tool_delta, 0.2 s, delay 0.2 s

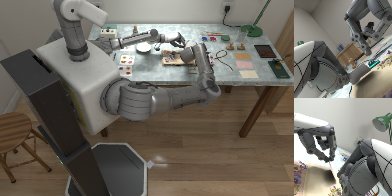R 265 844 1165, 7 86 51, 36 -50 79, 0, tips 22 48 87, 19 52 135, 6 47 81, -11 43 72. L 249 854 1247, 71 70 10, -70 71 4, 0, tips 18 -46 133, 18 -59 136, 7 -48 73, -11 -45 64. Camera 1666, 0 75 67, 100 0 0

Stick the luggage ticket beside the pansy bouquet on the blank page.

R511513522500500500500t500500500m500500500r500500500 L501516502500500500500t501498499i501504499m500500500r500500501
